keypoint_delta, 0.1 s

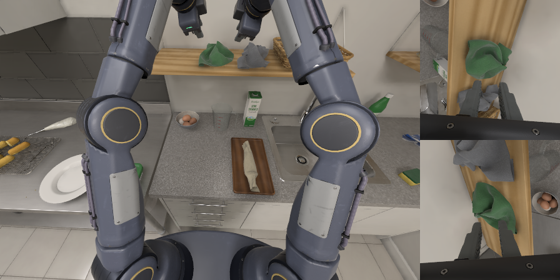R 96 134 590, -15 63 76, -17 74 -65, 24. L -35 124 595, 22 64 74, -10 -74 67, 24. Base. Head 3 48. Camera 694, 0 74 67, 100 0 0

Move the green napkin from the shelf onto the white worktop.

R507508491512499503499502499 L497509500490502500501499500 B500500500
